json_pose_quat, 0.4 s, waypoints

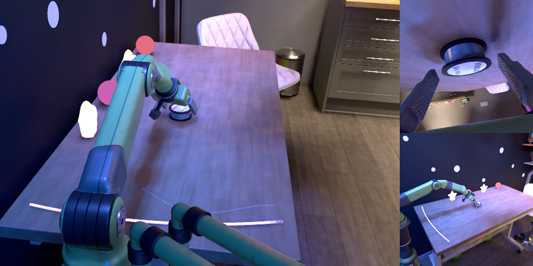R 531 501 915, 59 36 -72, -52 85 0, 94. Camera -190 -466 1512, 56 67 -50, 78 -62 4
{"arm": {"position": [0.531, 0.501, 0.915], "rotation": [0.361, -0.252, 0.892, 0.101], "gripper": 0.094}}

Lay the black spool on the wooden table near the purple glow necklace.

{"arm": {"position": [0.538, 0.506, 0.906]}}
